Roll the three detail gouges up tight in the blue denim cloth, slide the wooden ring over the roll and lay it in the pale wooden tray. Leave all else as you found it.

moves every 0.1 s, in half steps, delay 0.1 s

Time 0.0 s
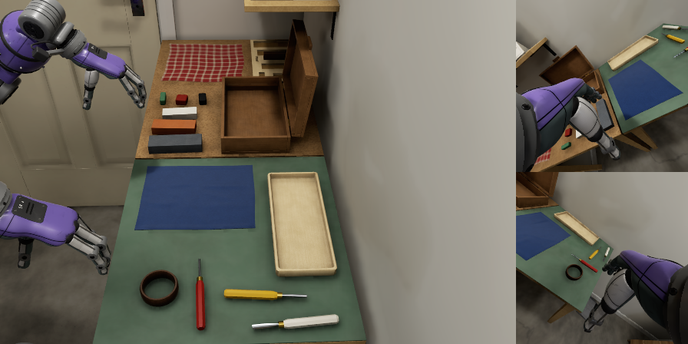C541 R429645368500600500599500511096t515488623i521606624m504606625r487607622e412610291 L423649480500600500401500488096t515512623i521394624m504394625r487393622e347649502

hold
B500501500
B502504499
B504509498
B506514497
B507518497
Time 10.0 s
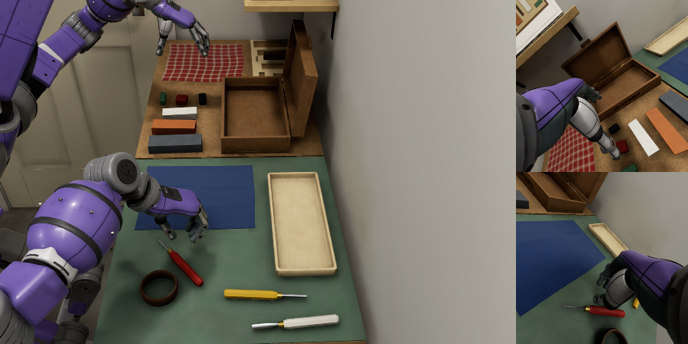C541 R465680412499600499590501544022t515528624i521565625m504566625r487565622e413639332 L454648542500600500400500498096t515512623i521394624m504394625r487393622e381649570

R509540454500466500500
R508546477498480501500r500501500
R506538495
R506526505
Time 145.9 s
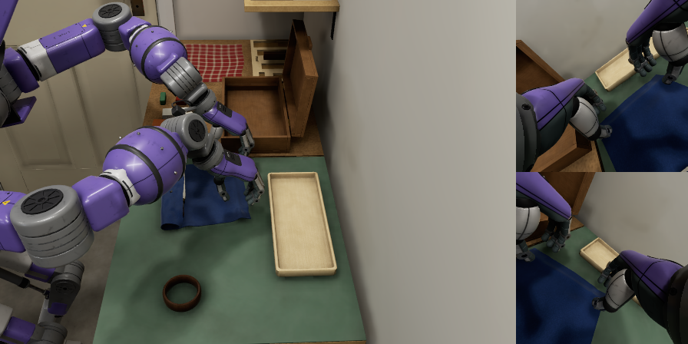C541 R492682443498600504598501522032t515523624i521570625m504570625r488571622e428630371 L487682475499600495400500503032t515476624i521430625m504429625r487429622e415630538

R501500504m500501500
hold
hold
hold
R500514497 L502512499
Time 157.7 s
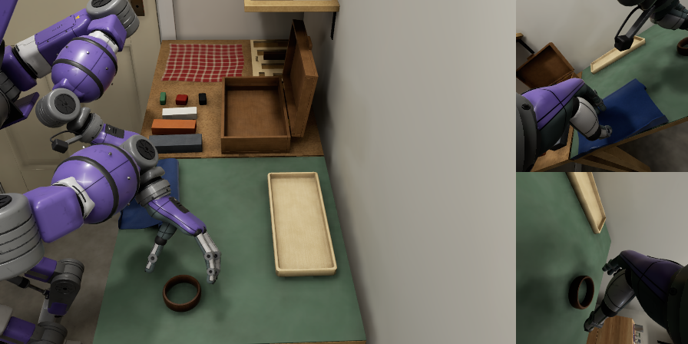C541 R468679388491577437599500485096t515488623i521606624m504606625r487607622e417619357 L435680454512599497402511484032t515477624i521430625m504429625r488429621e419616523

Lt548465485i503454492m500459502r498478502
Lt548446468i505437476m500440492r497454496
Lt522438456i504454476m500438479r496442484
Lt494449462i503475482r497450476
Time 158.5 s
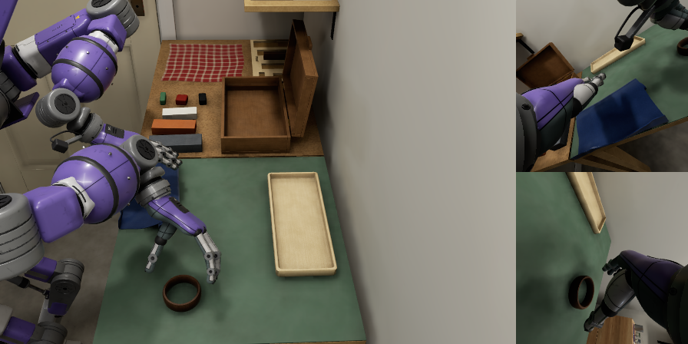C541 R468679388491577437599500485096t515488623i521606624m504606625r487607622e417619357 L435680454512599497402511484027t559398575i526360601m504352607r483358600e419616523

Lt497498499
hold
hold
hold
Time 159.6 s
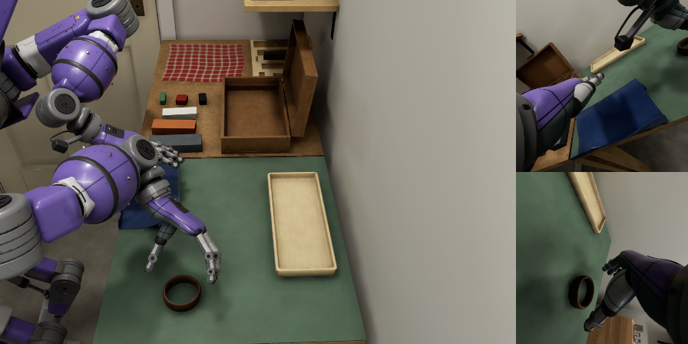C541 R468679388491577437599500485096t515488623i521606624m504606625r487607622e417619357 L435680454512599497402511484029t555396574i527357597m505347602r482355598e419616523

hold
hold
hold
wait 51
R499514498t500511502i500495501m500495500r500495500 L488516494
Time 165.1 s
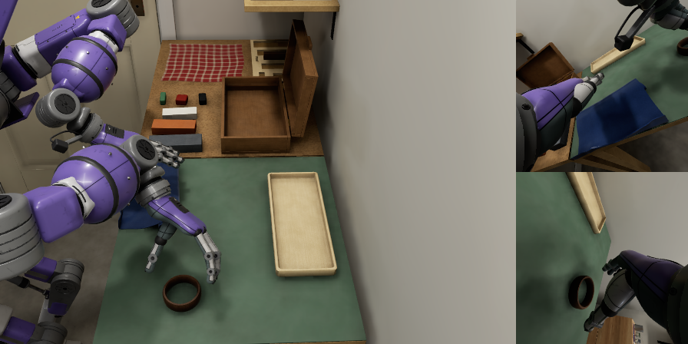C541 R468679388491577437599500485096t515488623i521606624m504606625r487607622e417619357 L435680454512599497402511484029t556396574i527357597m505347602r482355598e419616523

R498530497t500517502i500489501m500489500r500489500 L474536484
R498542494t500516501i500488501m500488500r500489500 L462556475e529524442
R497544492t500512500i500488500m500488500r500489499 L457562472e532530432
R498538494t500509500i500488500m500488500r500489500 L468556479e525532442
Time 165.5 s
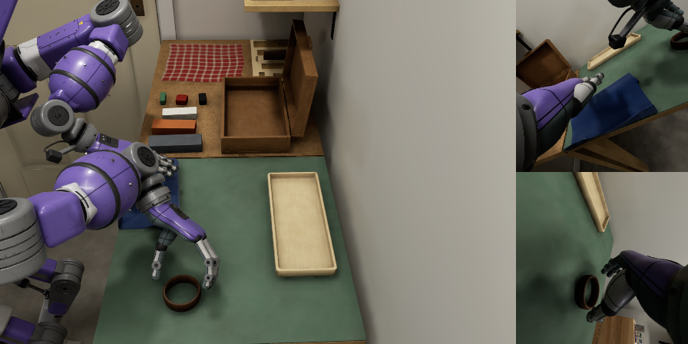C541 R468684388490577437599500485078t515503625i521595625m504597625r487597622e418621357 L430687451512599497402511484029t556396574i527357597m505347602r482355598e423619516

R499528498i500489500m500488500r500489500 L484540492
R501516502t501507500i500499500m500501500r500495500 L496522498
Rt502515499i500499500m500501500 L500508500
Rt503521498i500497500m500500499 Lm499502502
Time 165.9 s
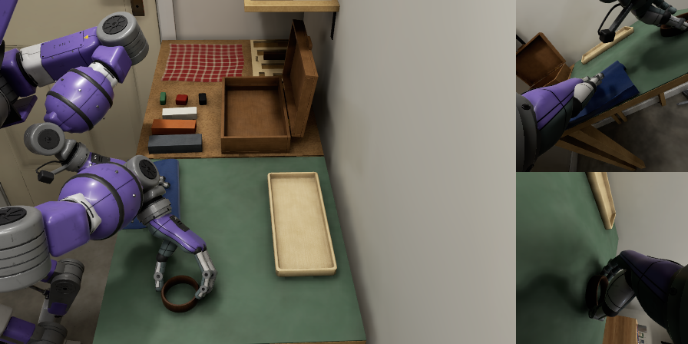C541 R467690387491577437599500485066t513506624i521586625m504588626r487585622e419624357 L426695448512599497402511484030t556396574i527357597m505345600r482355598e427624508

Rt502517499i500493501m500495500 L500502500m499502503
Rt502514499i500490500m501492499r500499500 Lm499503504
hold
hold
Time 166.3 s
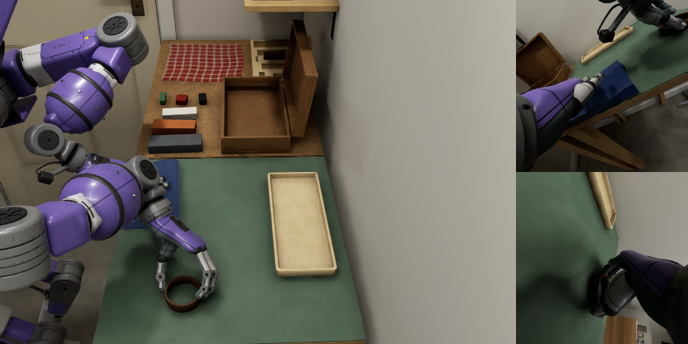C541 R467690387491577437599500485065t514511624i521590625m504592625r487586622e419624357 L426696448512599497402512484030t556396574i527357597m505345600r482355598e427625508

Lm499504505
hold
Lm499505505
hold
R499498498
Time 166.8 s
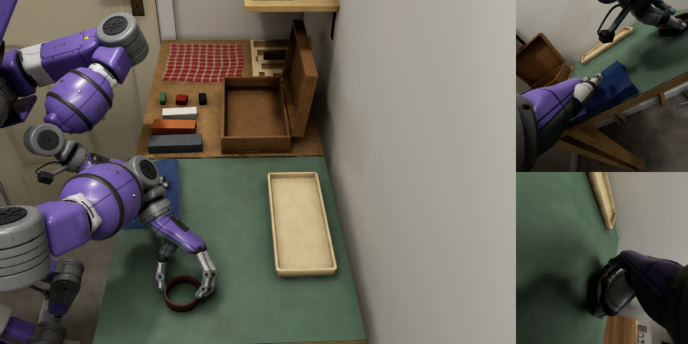C541 R467690387491577437599500485065t514510624i521589625m504591625r487585622e419624357 L426695448513599497402512484030t556396574i527357597m504346601r482355598e427624508

R499478498 Lm500505505
R500456500
R508438504513500501500
R513436508528502505500 Lm499505506
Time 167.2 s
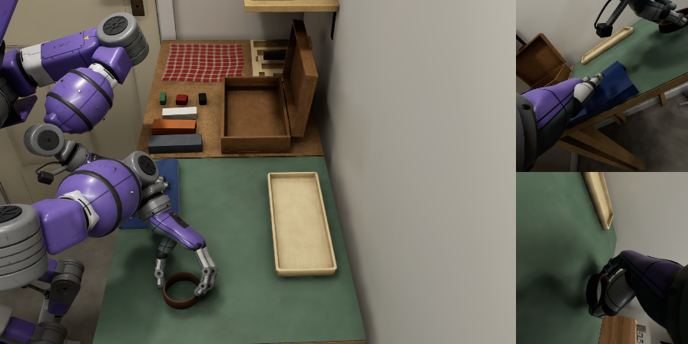C541 R467685387491577437599500485065t515510624i521589625m504591625r487585622e418622356 L426695448513599497402512484030t556396574i527357597m504346601r482355598e427624508

R520454508545504507500 Lm499505506
R526476508556504509500
R529490509561504510500e472518458
R530492511563504509500e476522463
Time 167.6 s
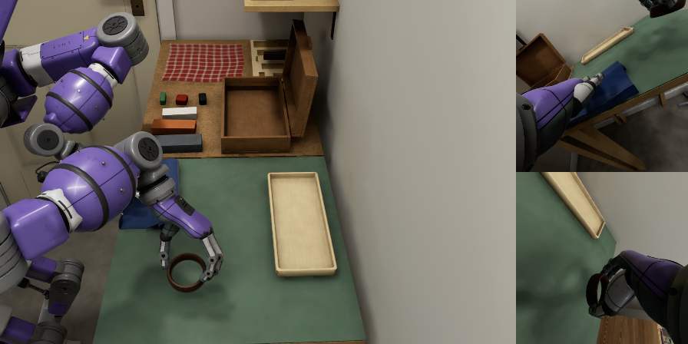C541 R471676390486591461598509485065t516510624i521589625m504591625r487585622e412621349 L426695448513599497402512484030t556396574i527357597m504346601r482355598e427624508

R528492512563506509500e478526466
R527494510561506510500e481530470 Lm499505506
R529496509563506509500
R527498510562504507500 Lm499506506
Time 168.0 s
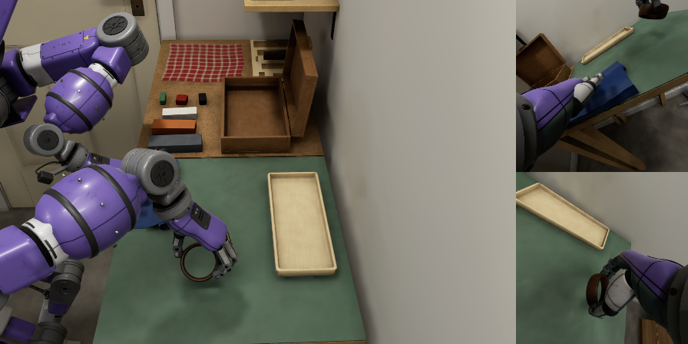C541 R477675394478597506597522488065t516510624i521589625m504591625r487585622e408626342 L426695448513599497402512484030t556396574i527357597m504346601r482355598e427624508

R527498510560504508500
R528498512563506509500
R528500512563506509500
R527502513563504509500t500515499m500494500
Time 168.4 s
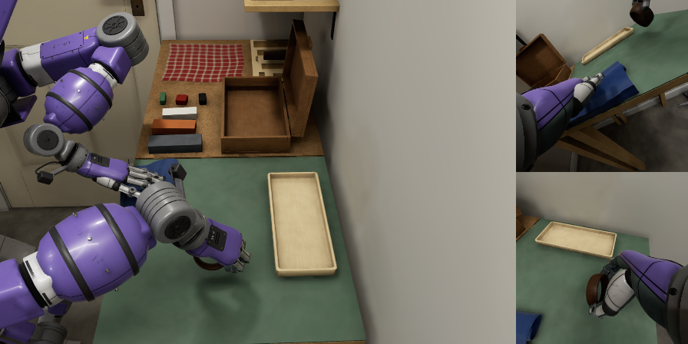C541 R482674398474584548595531497065t516510624i521589625m504591625r487585622e406635338 L426695448513599497402512485029t556396574i527357597m504347602r482355598e427624508

R527502513561504510500
R527502513559506509500
R521502512549504506500e504538505 Lm500506506
R514502509538504505500
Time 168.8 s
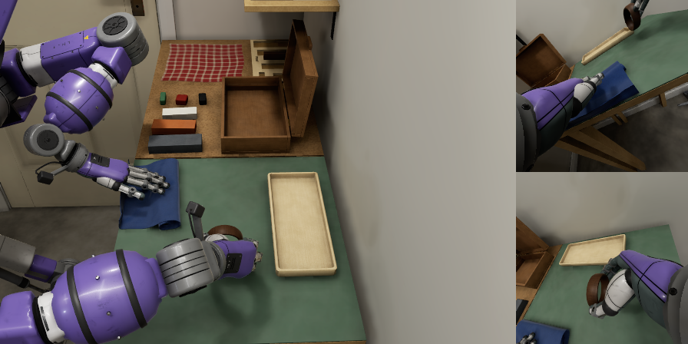C541 R488673402472553580593536509065t515510624i521589625m504591625r487585622e407645338 L426695448513599497402512485029t556396574i527357597m504347602r482355598e427624508

R509500506520502503500 Lm500506507
hold
hold
R498500501500500500500
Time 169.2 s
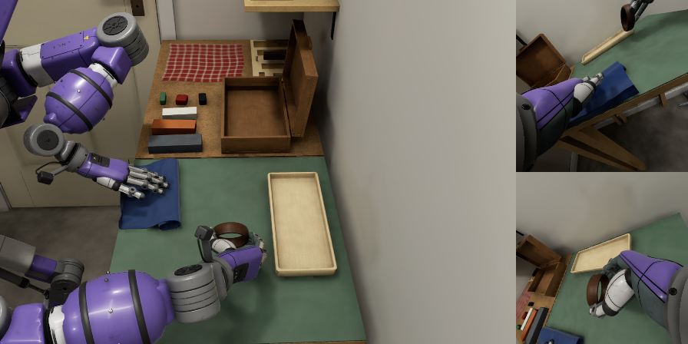C541 R490672403472538588592536514065t515510624i521589625m504591625r487585622e408649339 L426695448513599497402512484029t556396574i527357597m504346602r482355598e427624508

L500504500501500502500
L506508501502500499500
L514512502501500494500
L521514505500500490500
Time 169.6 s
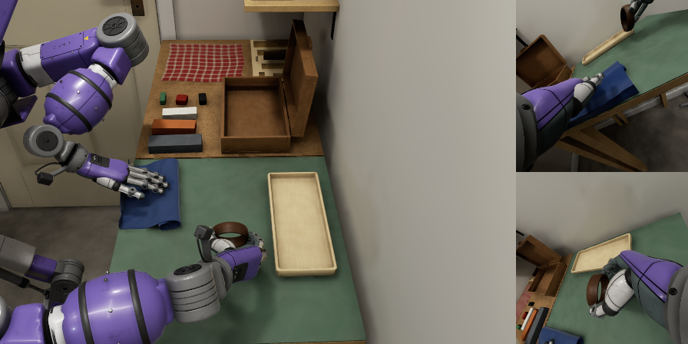C541 R490672403472538588592536514065t515510624i521589625m504591625r487585622e408649339 L427696448515599498402514485029t556396574i527357597m504347603r482355598e427624507

L525514504501500487500
L527514503501500487500
L528514505502500486500m500504504
L531514505502500486500m500502502
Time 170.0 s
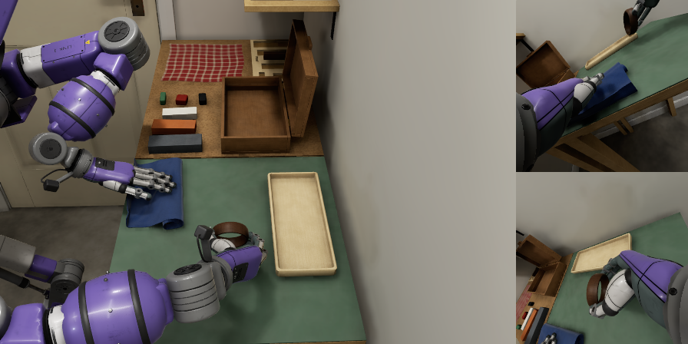C541 R490672403472538588592536514065t515510624i521589625m504591625r487585622e408649339 L432698449524597499404524485028t556396574i527357597m504349605r482355598e428626506

L534512505502500486500
L539510506502500489500m500501501
L544510506501500492500
L546508506501500494500m501500500
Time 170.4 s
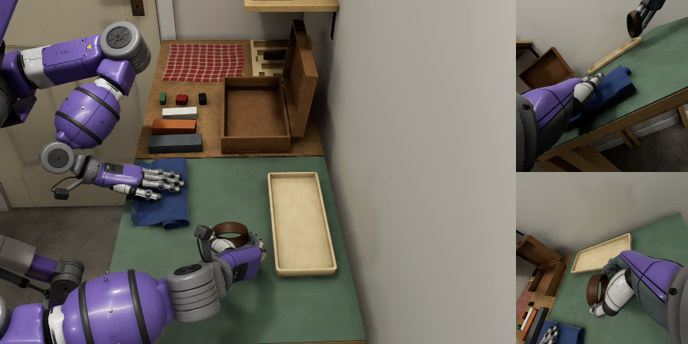C541 R490672403472538588592536514065t515510624i521589625m504591625r487585622e408649339 L440700450535594501407535485028t556396574i527357597m504349605r482355598e428629506

L545504507499500496500m500498498
L528484505498500501500m500497497
L508464501499500508500
L483446497497500517500m500499498
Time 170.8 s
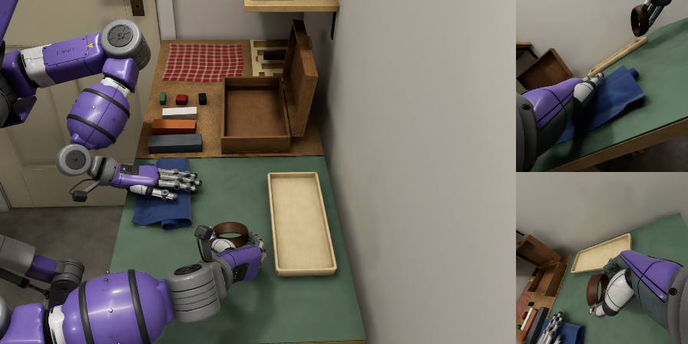C541 R490672403472538588592536514065t515510624i521589625m504591625r487585622e408649339 L448700451536593501408536485029t556396574i527357597m504348604r482355598e427628509

L461440494496500525500
L439442490495500531500
L427450488495500531500
L436462490496500525500
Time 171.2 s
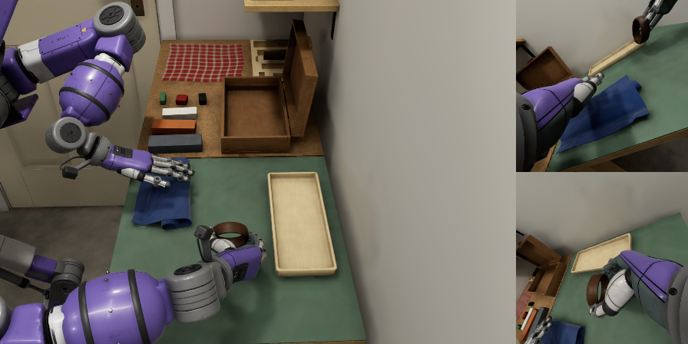C541 R490672403472538588592536514065t515510624i521589625m504591625r487585622e408649339 L438687450518598498403517484029t556396574i527357597m504347602r482355598e423619515

L453474492498500518500
L476486498500500510500
hold
hold
